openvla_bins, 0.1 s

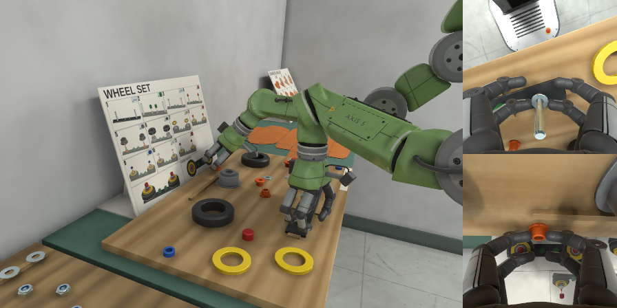R -65 30 983, -60 67 43, -32 29 -90, 18, tips 18 -18 131, 18 16 131, -18 16 130, -18 -16 130. L 164 150 676, 1 96 28, -69 21 -69, 39, tips 18 28 131, 18 -27 131, -18 -20 125, -18 20 125. Base. Camera 387, 4 -94 -33

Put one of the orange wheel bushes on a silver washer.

128 128 128 128 128 128 27 128 129 127 128 126 126 128 126 126 128 130 126 127 117 125 128 128 129 79 128 128 128 128 128 128 128 126 129 128 129 129 128 128 128
